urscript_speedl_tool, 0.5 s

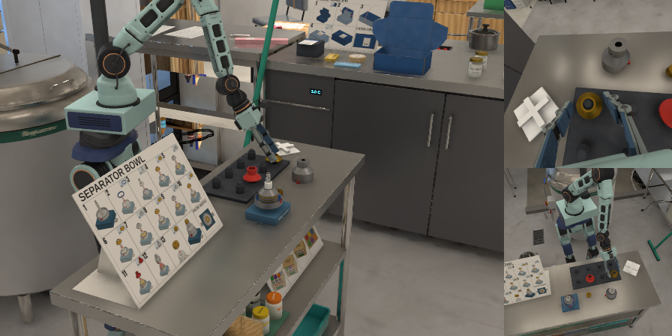R 67 812 1927, 54 84 -7, -12 -1 -99, 70. Base. Camera 864, 0 41 91, 100 0 0

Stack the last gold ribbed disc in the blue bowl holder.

speedl(in_tool([-0.007, 0.002, 0.010, 0.00, 0.00, 0.00]), a=5)
rq_move(158)
set_base([0.000, 0.000, 0.000])
